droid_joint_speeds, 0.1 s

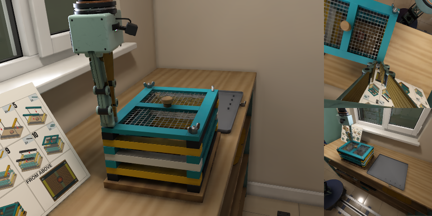R joints -7 33 123 -1 24 147, 649 80 203, 0 0 -100, -65 76 0, 15. Torso joints 252. Base. Camera 31 433 492, 71 -60 -37, -66 -75 -5

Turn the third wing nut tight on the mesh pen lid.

[0.00, 0.00, 0.00, 0.00, 0.01, 1.29, 1.00, 0.000, 0.000, 0.000, 0.00]
